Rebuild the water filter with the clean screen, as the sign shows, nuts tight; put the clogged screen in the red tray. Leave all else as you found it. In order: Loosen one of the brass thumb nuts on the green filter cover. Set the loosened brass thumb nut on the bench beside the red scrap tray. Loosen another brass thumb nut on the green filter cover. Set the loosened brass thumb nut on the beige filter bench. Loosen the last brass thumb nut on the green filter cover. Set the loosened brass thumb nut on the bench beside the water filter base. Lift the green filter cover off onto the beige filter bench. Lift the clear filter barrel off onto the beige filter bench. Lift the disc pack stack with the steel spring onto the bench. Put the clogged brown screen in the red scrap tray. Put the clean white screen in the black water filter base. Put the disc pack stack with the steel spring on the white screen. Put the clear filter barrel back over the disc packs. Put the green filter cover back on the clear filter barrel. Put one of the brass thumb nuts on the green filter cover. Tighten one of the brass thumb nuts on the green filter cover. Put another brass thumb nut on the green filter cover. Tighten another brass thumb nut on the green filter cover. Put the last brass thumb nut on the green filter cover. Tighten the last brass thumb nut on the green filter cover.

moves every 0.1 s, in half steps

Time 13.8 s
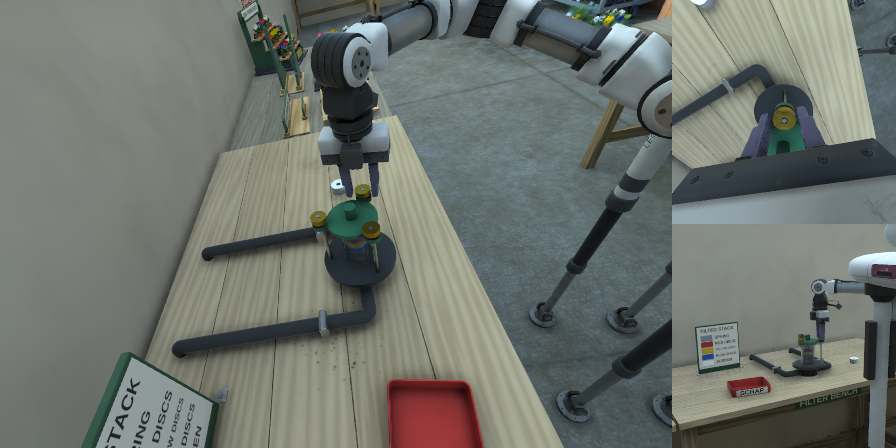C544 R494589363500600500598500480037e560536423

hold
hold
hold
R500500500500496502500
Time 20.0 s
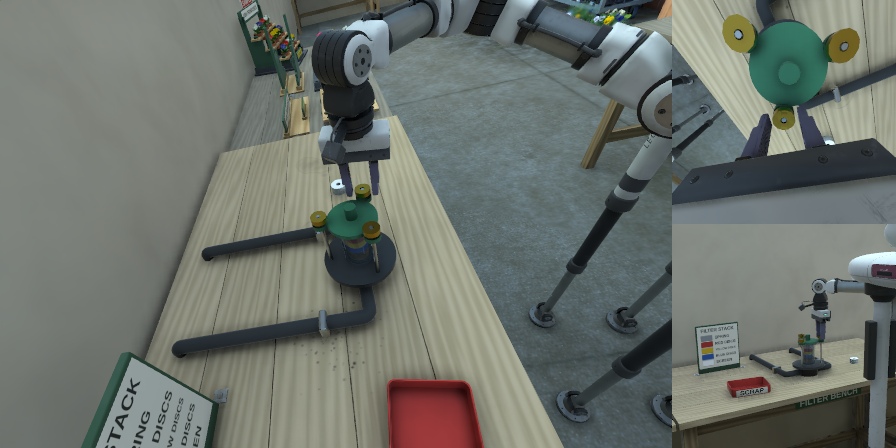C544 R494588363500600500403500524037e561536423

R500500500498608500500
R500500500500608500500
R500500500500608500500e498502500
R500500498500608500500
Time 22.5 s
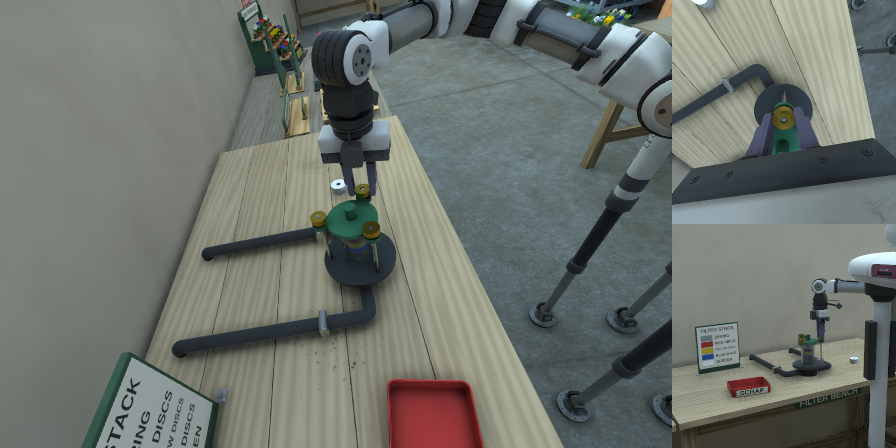C544 R494588363500600500598500480028e561536423

hold
hold
R500500500500488500500
R500500500500466500500
R500500500500440500500
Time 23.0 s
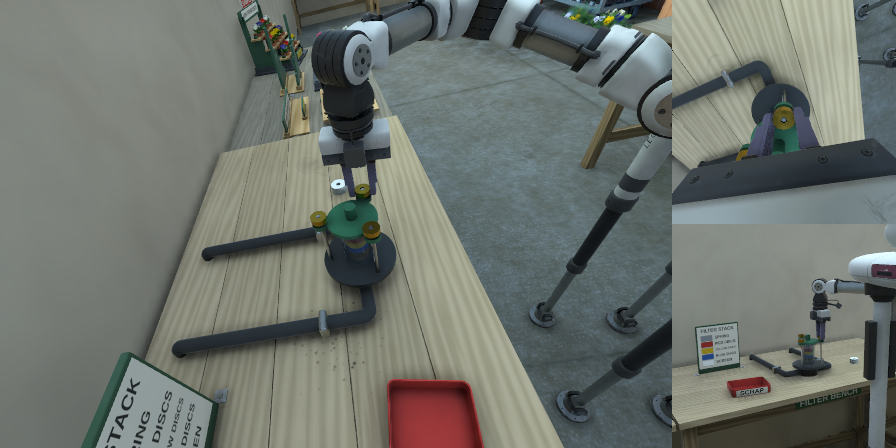C544 R494588363500600500600500497028e560538423

R500500500500414500500
R500500500500398500500e494522503
R500500500502392500500
R500500500502392500500e494518501
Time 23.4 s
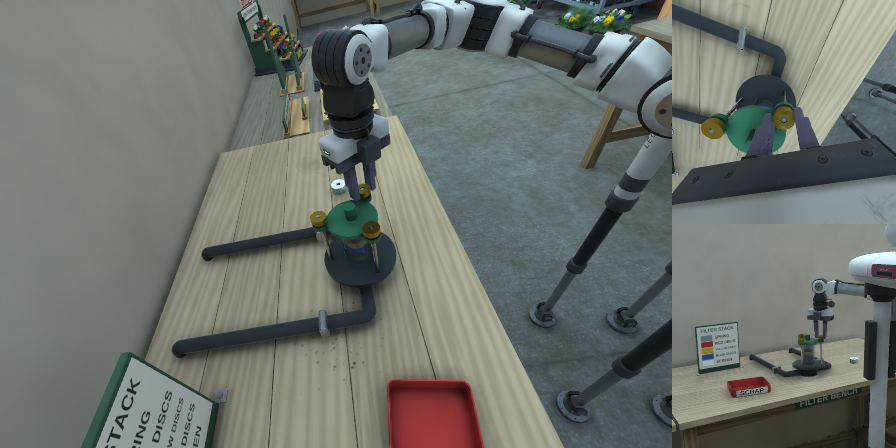C544 R494588363500600500575500566028e559543424

R500500500500392500500
R498500500500392500500e496518502
R498500500500392500500
R498500500500392500500e494518499
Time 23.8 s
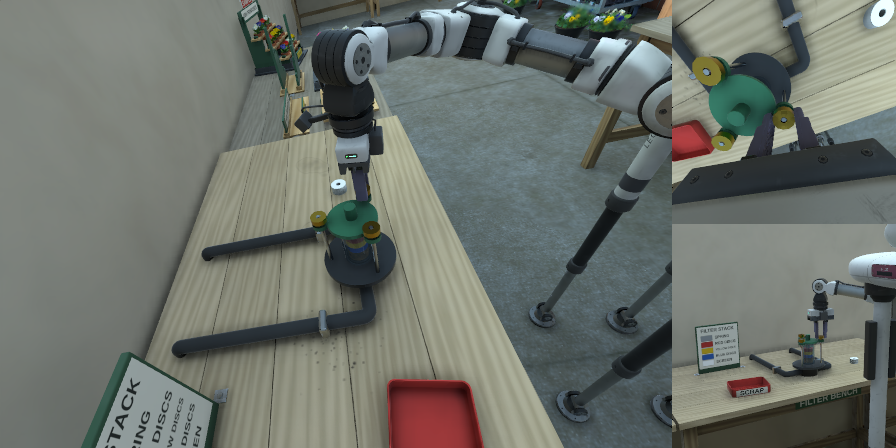C544 R494588363500600500504500600028e557547424

R498500500502392502500e500500500
R498500500502392502500e504488500
R498500500502392500500e502494500
R498500500502392500500
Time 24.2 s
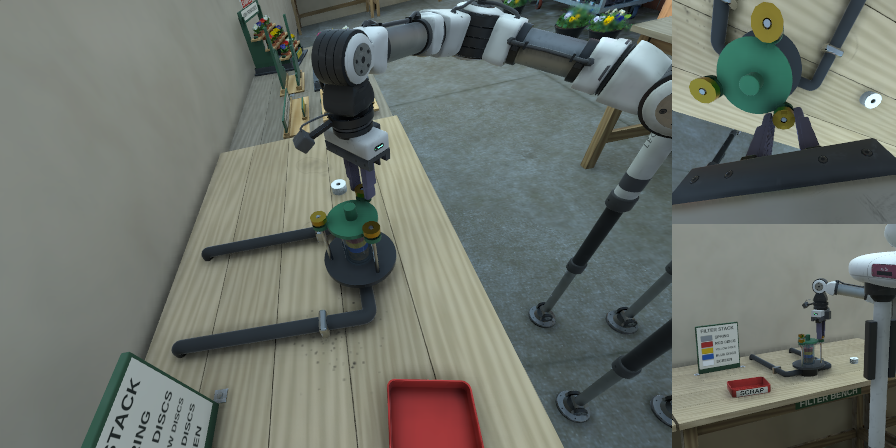C544 R494588363500600500431500572028e558547424

R498500500502392500500e500502500
R498500500500392500500e504484498
R500500500500392502500
R500500500502392502500e498506500
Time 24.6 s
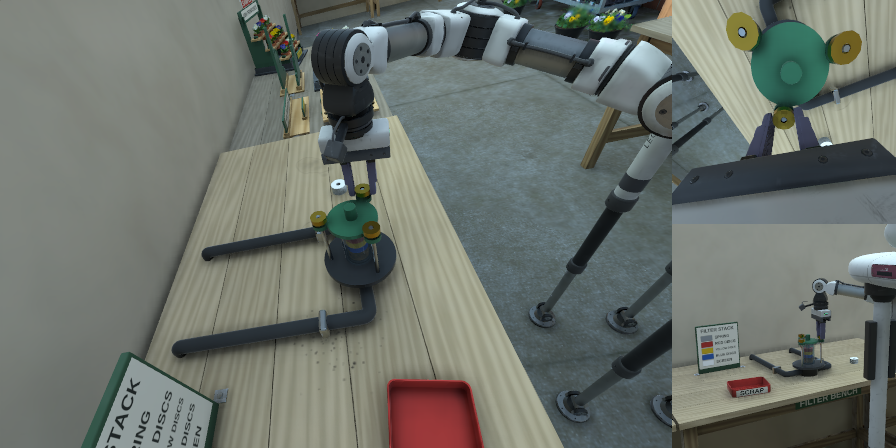C544 R494588363500600500400500500028e558547424

R500500498502390500500e498508500
R500500498500390500500e504488500
R500500498500392500500e504488500
R500500500500392502500
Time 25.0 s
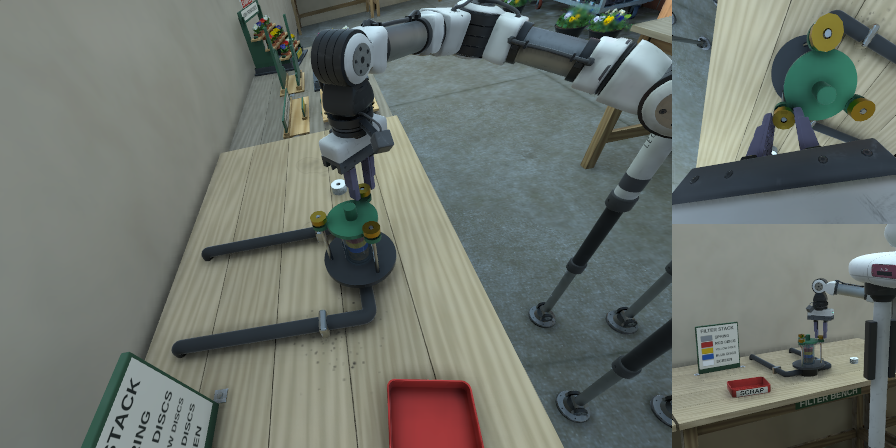C544 R494588363500600500431500428028e558546424

R500500500500392500500e498514502
R500500500500392500500e504488500
R500500500500392502500e504486500
R500500500502404500500
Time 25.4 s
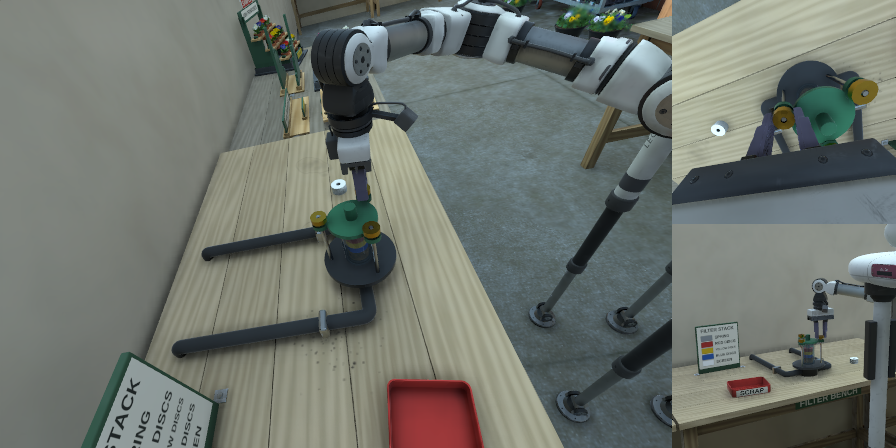C544 R494588363500600500503500400028e558546424

R500500500500426500500
R500500500500452500500e498506500
hold
R500500500500494500500
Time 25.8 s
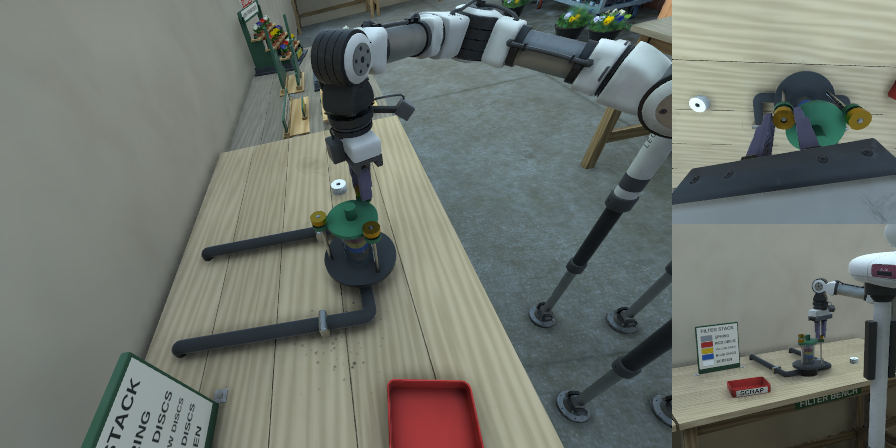C544 R494588363500600500532500405028e557548424

hold
hold
R500500500500502500510
R500500500500502500509
hold
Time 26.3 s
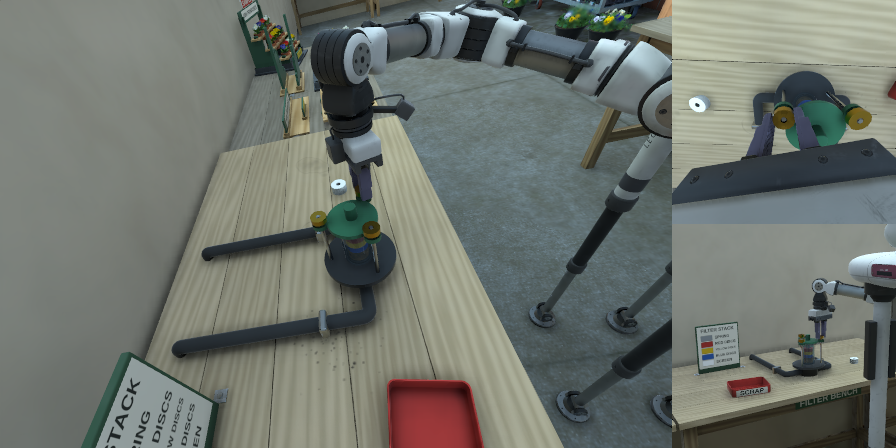C544 R494588363500600500532500405034e557548424

hold
R500500500500512500500
R500500500500532500500
R500500500500560500500e504488500
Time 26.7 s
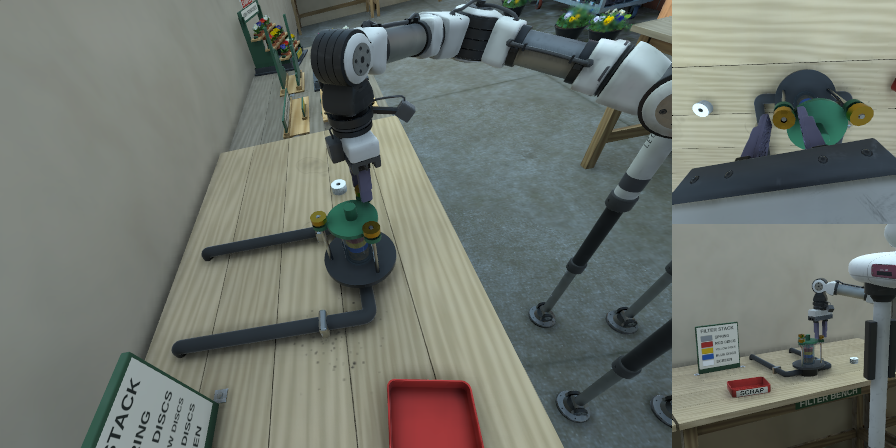C544 R494588363500600500521500402037e557548424

R500500500500586500500
R500500500500602500500e508480501
R500500500500608500500
R500500500500608500500e508478499
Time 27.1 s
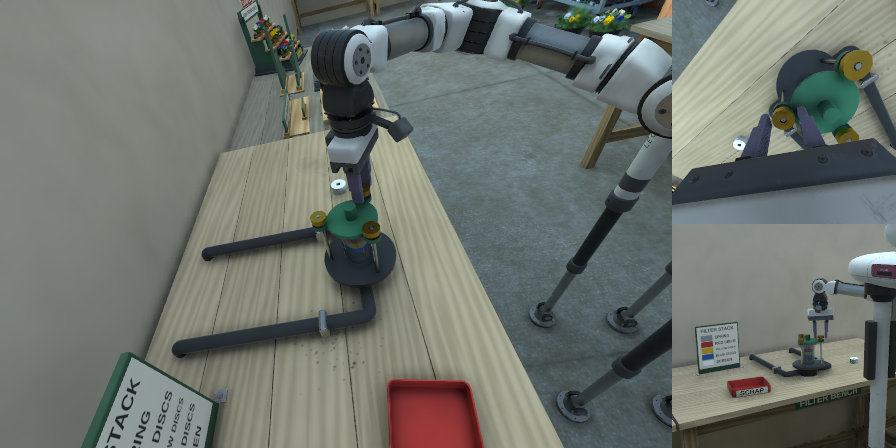C544 R494588363500600500452500412037e558544424

R500500500500608500500
R500500500500608500500e508476499
R500500500498608500500
R500500500498608500500e510476499
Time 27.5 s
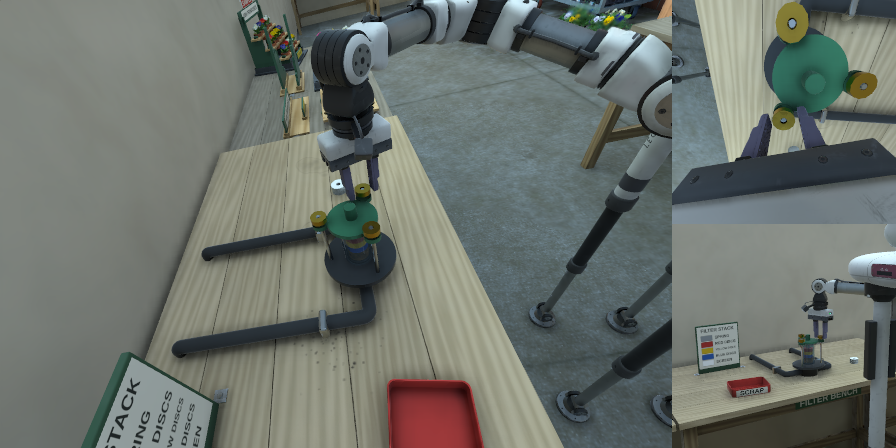C544 R494588363500600500404500474037e560539423

R502500500500608500500
R500500500500608500500e504490498
R500500500500608500500
R500500500498608500500
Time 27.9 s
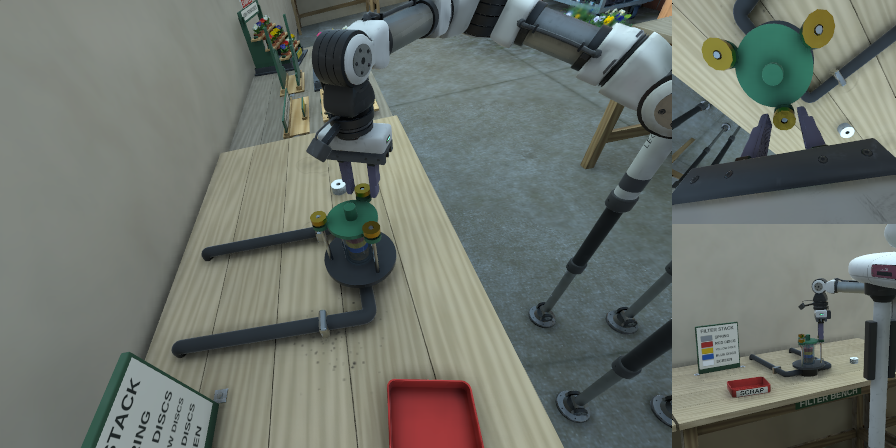C544 R494588363500600500414500551037e561536423

R500500500498608500500e496510502
R500500500500608500500
R498500500500608500500
R500500500500608500500e498502500
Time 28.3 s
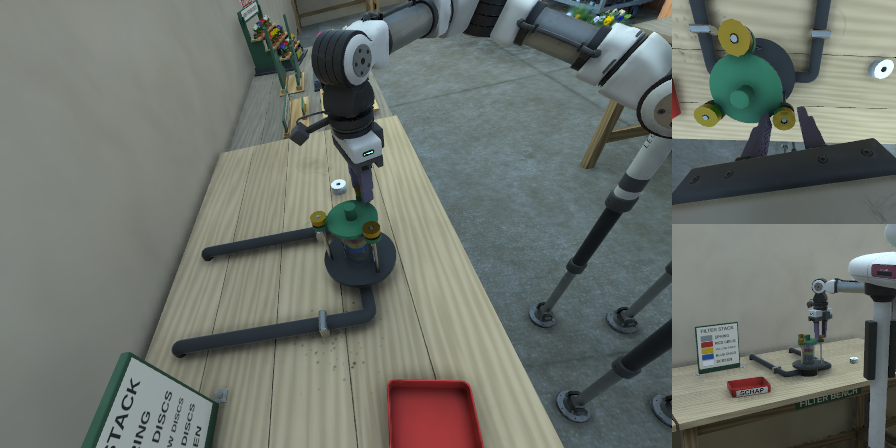C544 R494588363500600500478500597037e561536423

R500500500498608500500
R500500500498608500500e500502500
R500500500500608500500e500506502
R500500500500608500500
